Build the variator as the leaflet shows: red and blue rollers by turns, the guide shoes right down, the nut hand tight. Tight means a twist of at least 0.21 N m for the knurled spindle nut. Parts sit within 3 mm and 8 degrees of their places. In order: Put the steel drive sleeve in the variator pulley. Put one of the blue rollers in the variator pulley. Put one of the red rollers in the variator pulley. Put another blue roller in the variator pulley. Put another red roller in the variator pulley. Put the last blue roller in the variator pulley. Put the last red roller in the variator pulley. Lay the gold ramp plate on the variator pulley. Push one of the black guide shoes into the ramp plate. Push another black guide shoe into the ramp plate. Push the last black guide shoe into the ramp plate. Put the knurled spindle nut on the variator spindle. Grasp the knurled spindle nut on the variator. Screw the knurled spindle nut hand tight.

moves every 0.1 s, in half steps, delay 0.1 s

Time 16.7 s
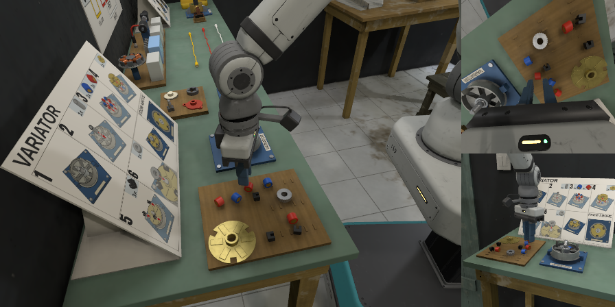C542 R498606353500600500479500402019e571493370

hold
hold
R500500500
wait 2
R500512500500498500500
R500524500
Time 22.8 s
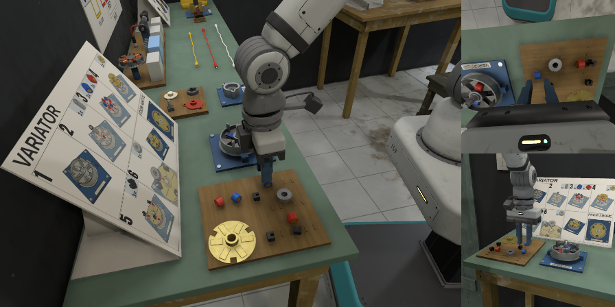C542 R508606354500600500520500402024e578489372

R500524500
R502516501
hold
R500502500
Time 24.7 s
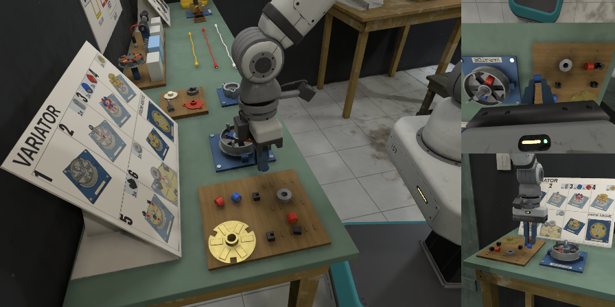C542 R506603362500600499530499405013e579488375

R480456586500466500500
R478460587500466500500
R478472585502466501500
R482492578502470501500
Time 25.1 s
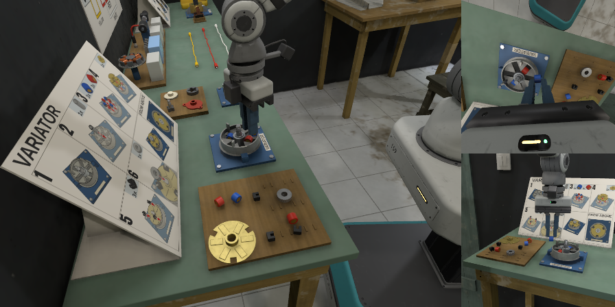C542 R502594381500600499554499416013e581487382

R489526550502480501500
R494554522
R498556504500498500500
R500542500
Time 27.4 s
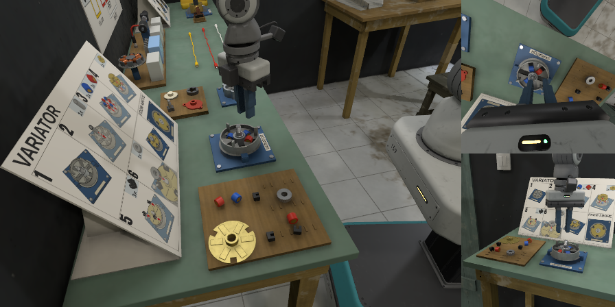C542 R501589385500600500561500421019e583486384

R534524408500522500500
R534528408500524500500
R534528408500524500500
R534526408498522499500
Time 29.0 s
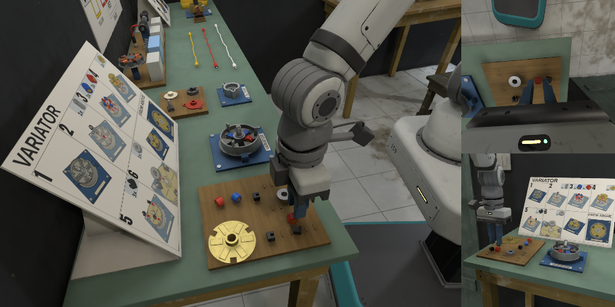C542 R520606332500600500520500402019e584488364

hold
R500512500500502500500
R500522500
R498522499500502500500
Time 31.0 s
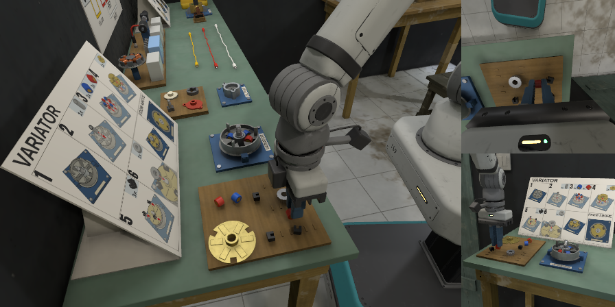C542 R520606333500600500519500402013e583488364

R459456576500478500500
R452474590500474500500
R447484594500474500500
R449486595502474501500
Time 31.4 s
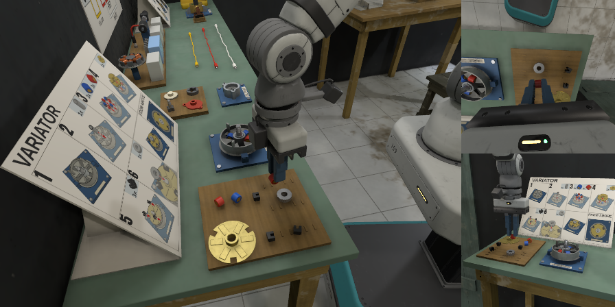C542 R512597348500600499535499406013e585486371

R449488595502474501500
R449488595500472500500
R447488594500472500500
R451492592502474501500
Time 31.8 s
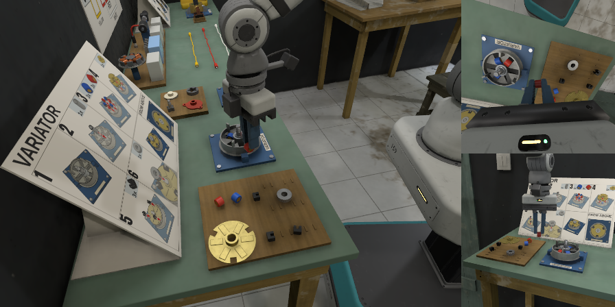C542 R501594369500600499553499415013e579488378

R460518572502480501500
R474544549502486501500
R486552524
R496544507
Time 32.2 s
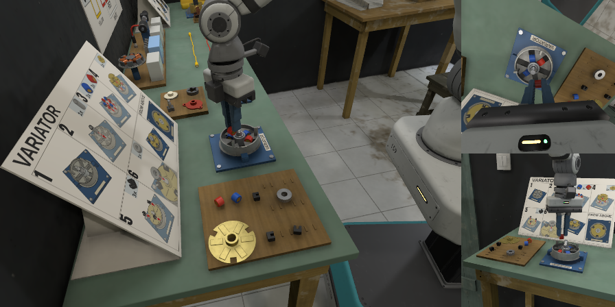C542 R492597385500600500565499424013e572492384

R502530501
R500518500
hold
hold
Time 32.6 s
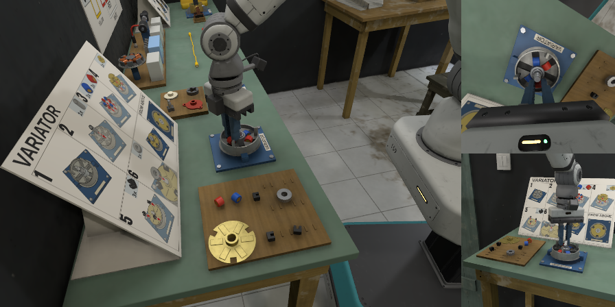C542 R492604386500600500566500425013e568494384

hold
hold
hold
hold
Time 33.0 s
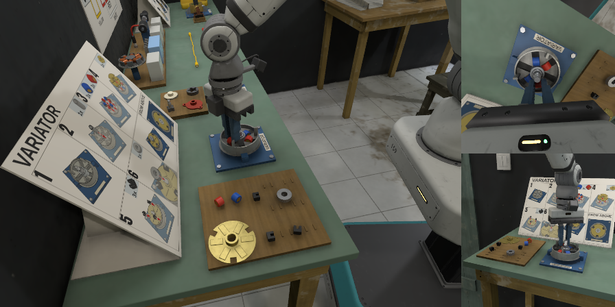C542 R492605386500600500566500425013e568494384

R500500500500500500510
R500500500500498500506
hold
R502500501500500500500
R502490501
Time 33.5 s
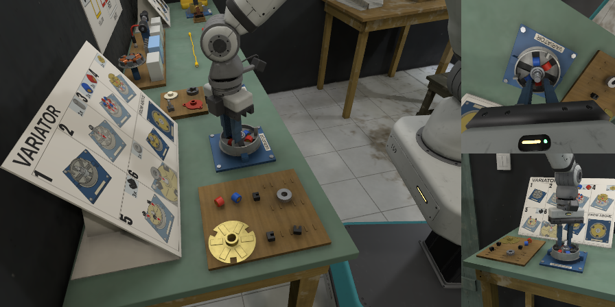C542 R491605386500600500566500425019e568494384

R500472500
R502464483500500500505
R503472453
R506488425
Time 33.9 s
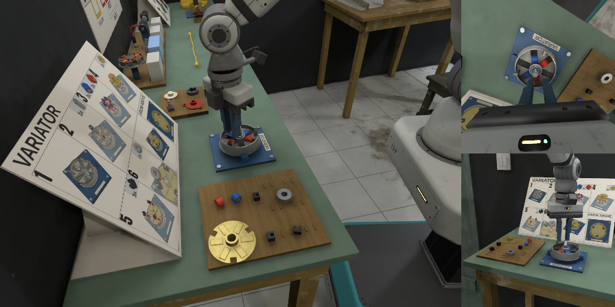C542 R492599383500600500566500425019e570493384

R507504408500498500500
R508512402
R507514399500498500500
R505514407
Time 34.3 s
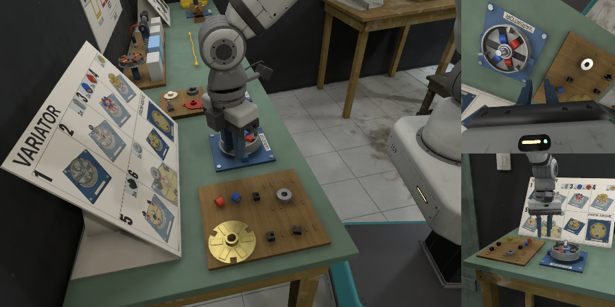C542 R493600363500600500567500426024e571492376

R506514420
R507516441
R504520464
R501516485
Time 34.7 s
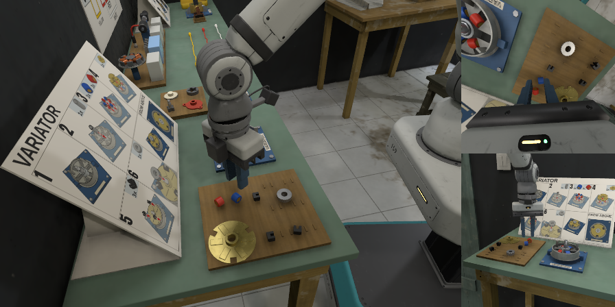C542 R494604348500600501567500426024e569494368

R500508496
hold
hold
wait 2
R500512500500494500500
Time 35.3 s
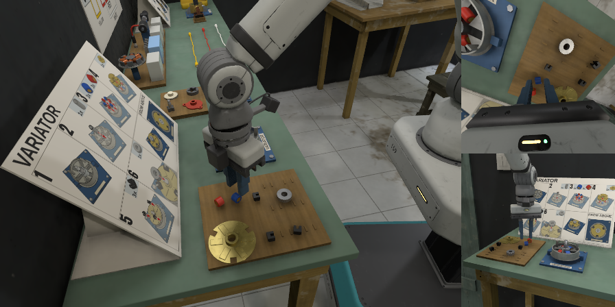C542 R494606346500600500567500426024e568495367

R500522500500490500500
R502524501
R502516501
hold
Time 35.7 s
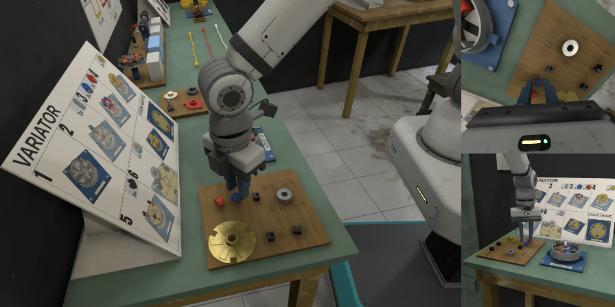C542 R494609346500600500570500429024e567497367

R500502500
R500500500500498500476
hold
hold
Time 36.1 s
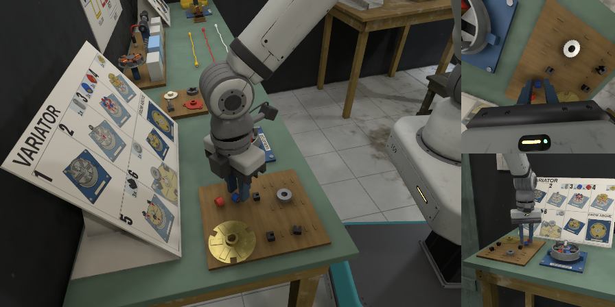C542 R494610347500600500571500429024e566497367

hold
hold
hold
R501480507500496500500
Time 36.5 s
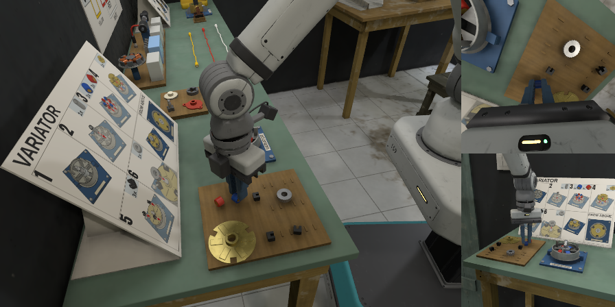C542 R494610347500600500571500430013e566497367

R501462516500488500500
R502452537500472500500
R502454559500458500500
R503462571498450499500
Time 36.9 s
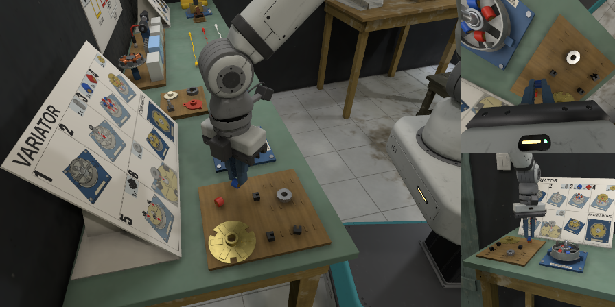C542 R495602352500600500581500441013e569494369

R504472573498446499500
R502478574500444500500
R502476574502444501500
R503476575500444500500
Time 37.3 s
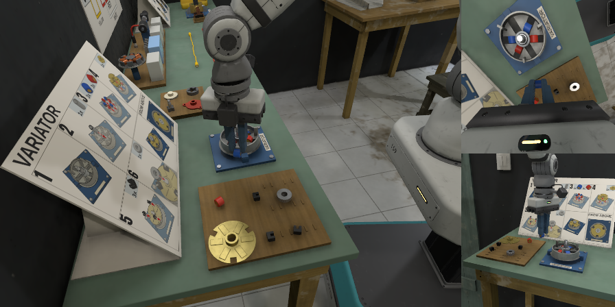C542 R495596368500600499598500478013e574491377

R505482572500444500500
R504510560500454500500
R503536544500466500500
R499548524502482501500
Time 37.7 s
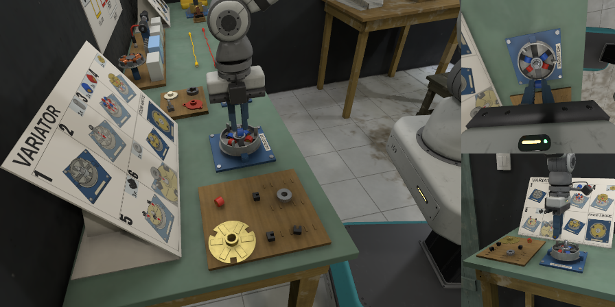C542 R496596382500600499599500515013e576489382

R500544509
R501532498
R501518498
R500506500
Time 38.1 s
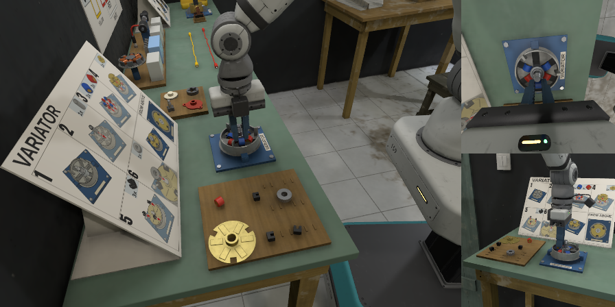C542 R496604384500600500598500520013e572492383

hold
R500500500
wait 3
R500500500500500500510
R500500500500500500506
hold
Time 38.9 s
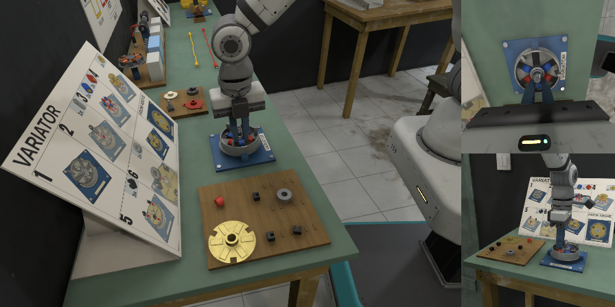C542 R496605384500600500598500520013e571492383

hold
R500488500
R500470500
R496464480500494500505
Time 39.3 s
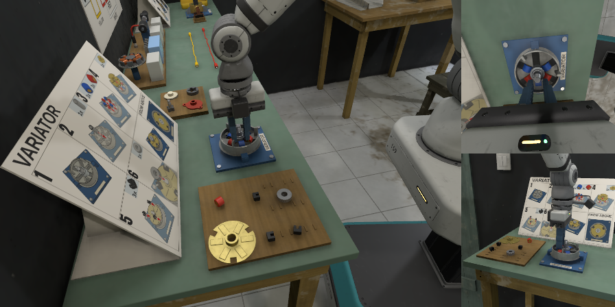C542 R496604384500600500598500520019e572492383

R488474447500482500500
R480490419500474500500
R476504404498470499500
R475512396498466499500
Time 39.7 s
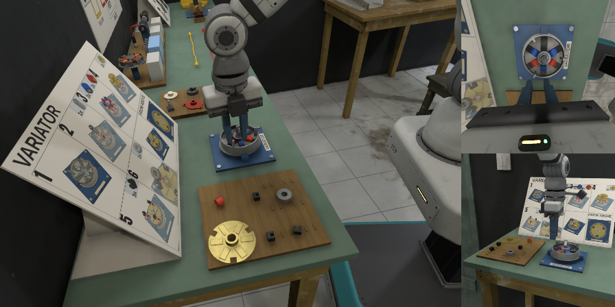C542 R494599374500600500595500531024e572491379

R474514394500466500500
R477514402500468500500
R480514414500472500500
R484516437497480501500
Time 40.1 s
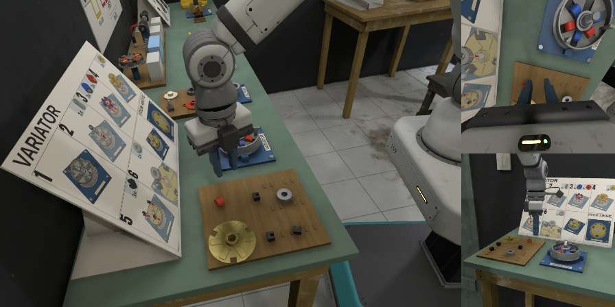C542 R488601352501600501585499553024e566496370

R491520460497488501500
R495516482499494502500
hold
R500502500
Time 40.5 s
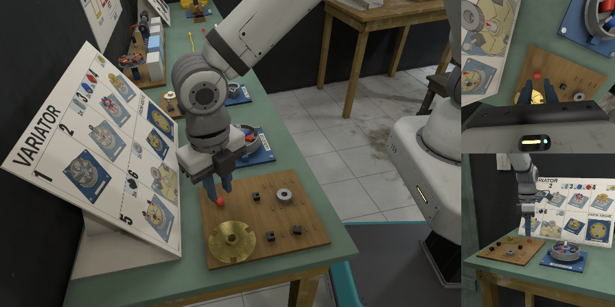C542 R486605342500600500578500562024e562500365

hold
hold
hold
R502512501500496500500
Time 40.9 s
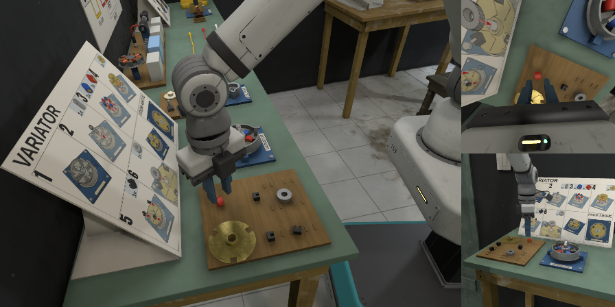C542 R485606342500600500578500562024e562500365

R502522501500492500500
R500524500
R500516500500498500500
hold
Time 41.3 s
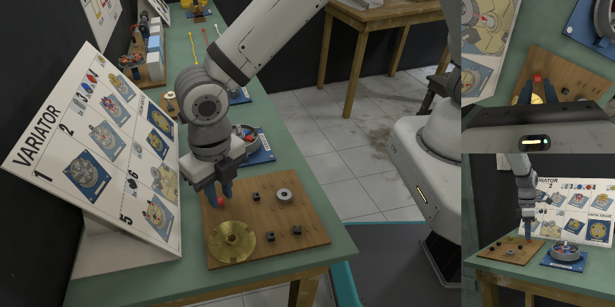C542 R486610342500600500576500565024e561501364

hold
R500500500500500500476
hold
hold
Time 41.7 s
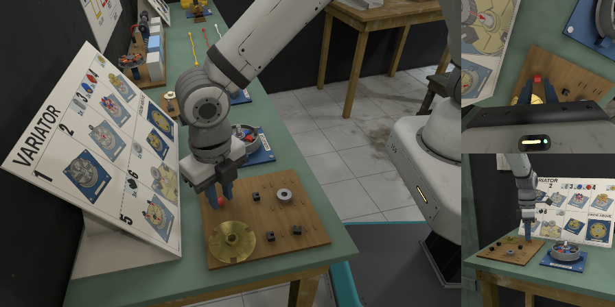C542 R486610342500600500576500565022e561502364

hold
hold
hold
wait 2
R503484504
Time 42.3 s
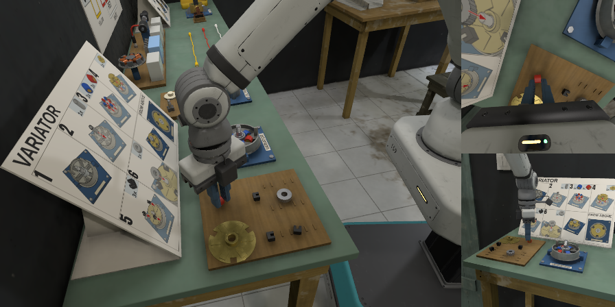C542 R486610342500600500576500565013e560502364

R503468512500504500500
R507462541500512500500
R510466570500520500500
R515468588498524499500
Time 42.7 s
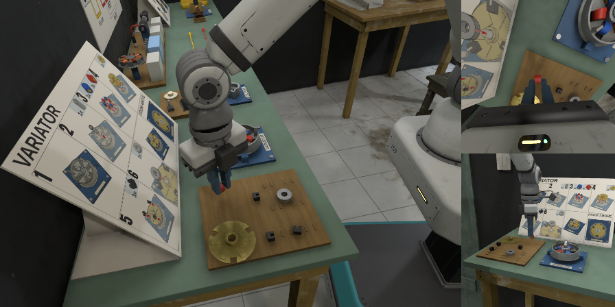C542 R487604348500600500580500560013e563499367

R515466592500526500500
R514464594501526498500
R514466594501526498500
R514466594502526501500
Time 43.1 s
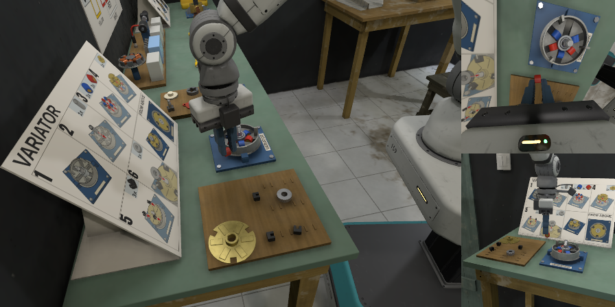C542 R490597368500600499590500544013e569493376

R517468593503526499500
R517478593501526498500
R513496587500526500500
R509528555502516501500
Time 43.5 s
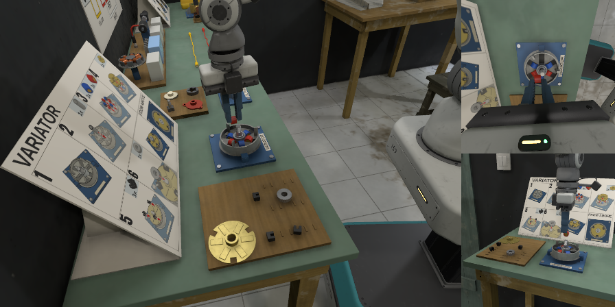C542 R494592389500600499597500525013e575490384

R505556522502506501500
R500558504
R499544502
R500526500500500500500
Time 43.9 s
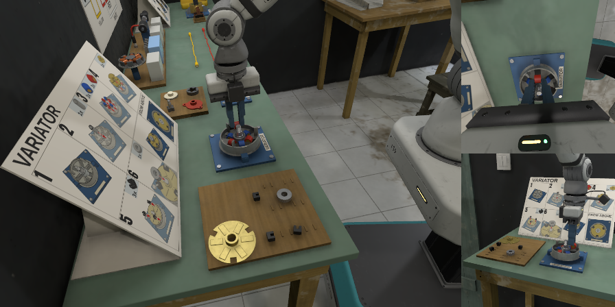C542 R494602394500600500598500520013e572492387

R501514498
R500506500
hold
R500500500
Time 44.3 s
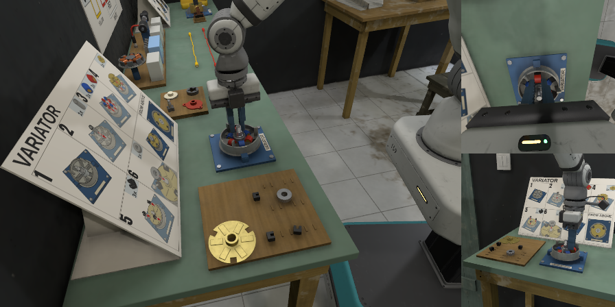C542 R494605394500600500598500520013e570493387

hold
hold
R500498500500500500510
R500500500500500500506
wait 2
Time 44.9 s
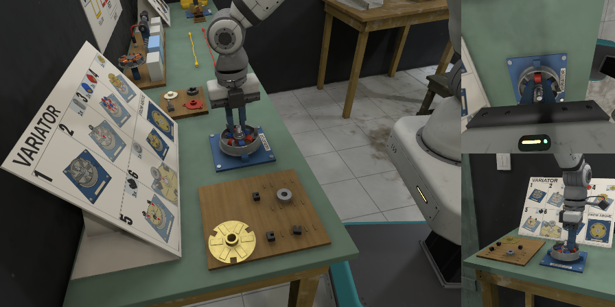C542 R494605394500600500598500520021e570493387

R500488500
R500468500
R501448494500502500500
R500430482500504500500
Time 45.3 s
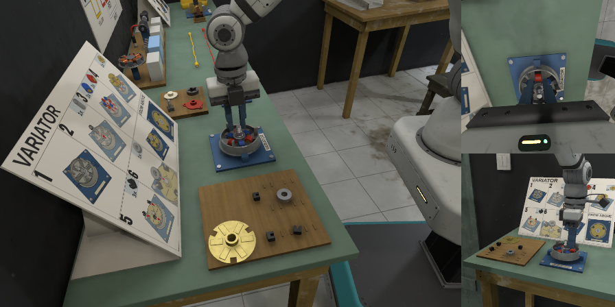C542 R494602394500600500598500520019e571492387

R500442455500510500519
R498480421500516500500
R495512400500522500500
R495522393500524500500
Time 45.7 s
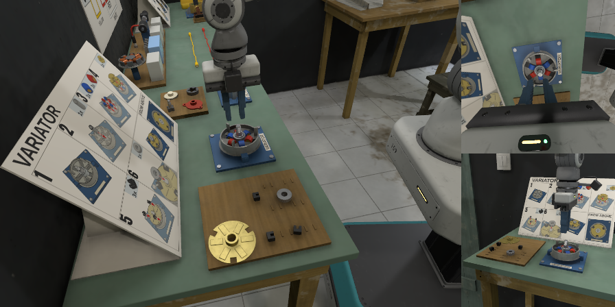C542 R494591384500600500599500513024e576489383

R496520394500522500500
R496520394500522500500
R496522394498522499500
R496520394498522499500
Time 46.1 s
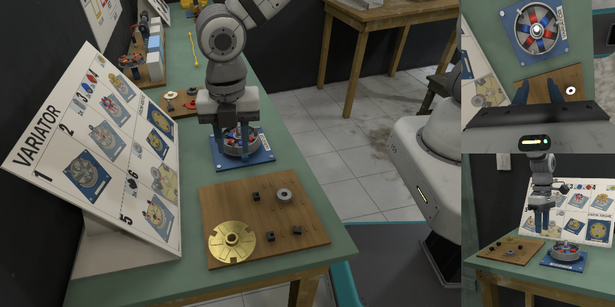C542 R493596361500600501600500495038e572492374

R496520394500524500500
R496520394500524500500
R497520401500520500500
R497522414499518502500
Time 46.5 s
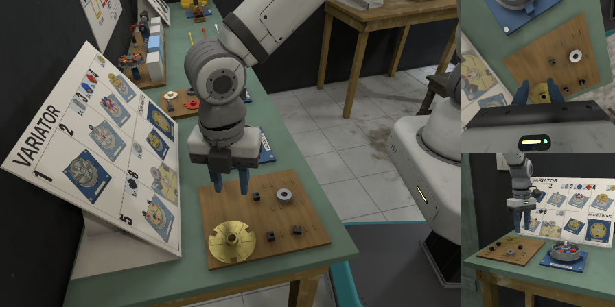C542 R492601338500600500598500478038e568496364

R498522435497514501500
R500522460498508499500
R498518481500504500500
hold
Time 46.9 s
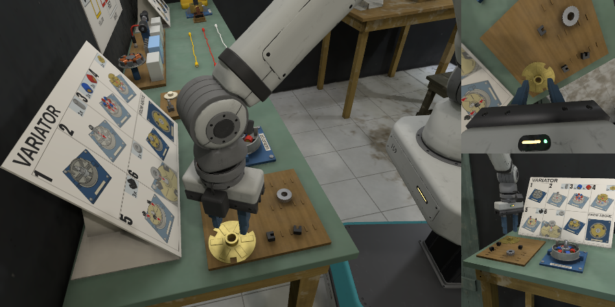C542 R491605323501600500595500468038e564501356

hold
hold
hold
hold
R502514501
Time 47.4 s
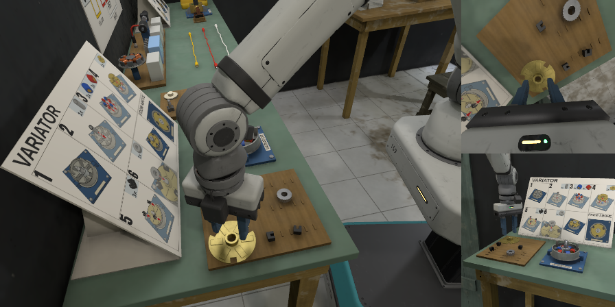C542 R491606322500600500594500467038e564502356

R502528501
R500530500
R500522500
hold
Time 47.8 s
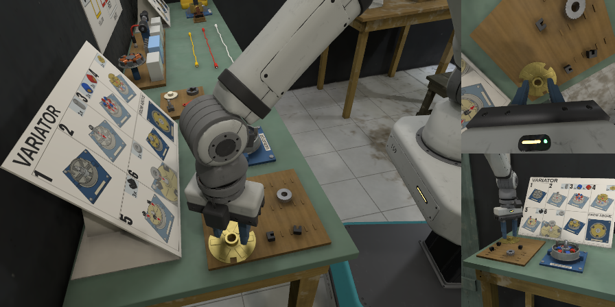C542 R491611322500600500595500467038e562503355

R500504500
R500500500500500500462
hold
hold
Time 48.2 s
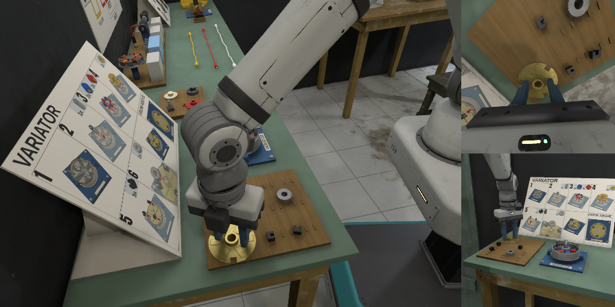C542 R491613322500600500595500467038e562504355

hold
hold
hold
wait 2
R501482507500502500500
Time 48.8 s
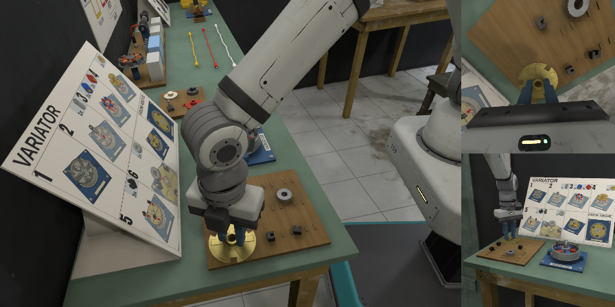C542 R491613322500600500595500467023e562504355

R501462516500504500500
R502452546500508500500
R504452573500512500500
R505462594498516499500
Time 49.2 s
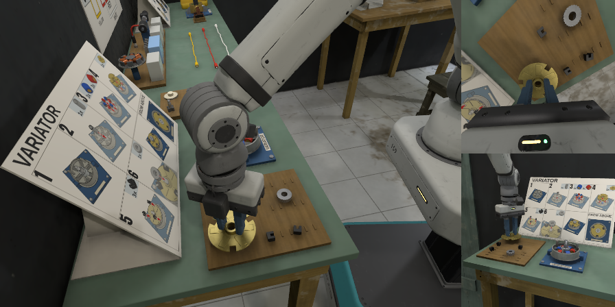C542 R491606327500600500593500464023e565500358

R507470604500518500500
R506476605500518500500
R506476605500518500500
R505476607503520499500
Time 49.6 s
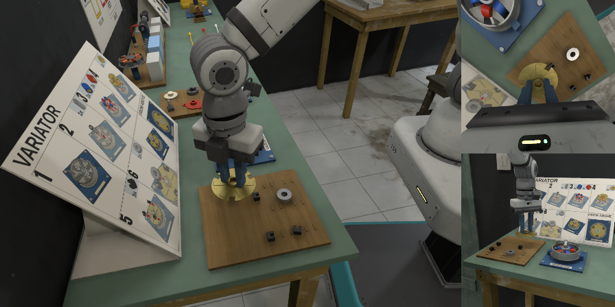C542 R493600348500600499588500453023e570494369

R505476607503520499500
R506478605500518500500
R505478603500518500500
R505486594502516501500
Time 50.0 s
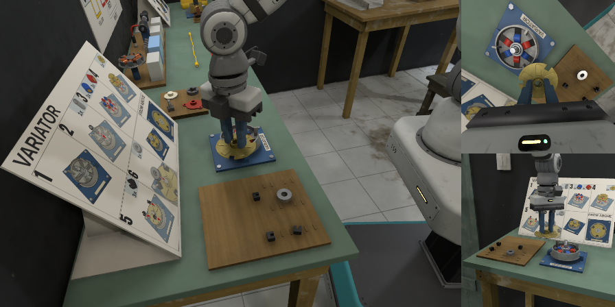C542 R494595372500600499580499440023e574490379

R503498580502514501500
R502516550
R501530521501504498500
R500534504
